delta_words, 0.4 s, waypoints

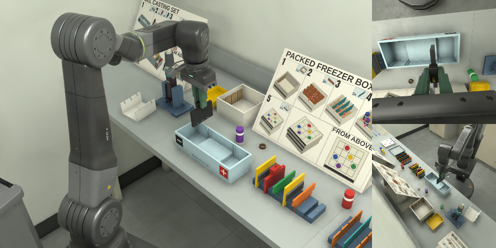R 1 711 1045, 5 100 2, -65 2 76, 15. Camera 906, -4 60 80, 100 6 0

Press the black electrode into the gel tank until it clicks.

R left 49 down 32 away 49 tipaway 1 close 15
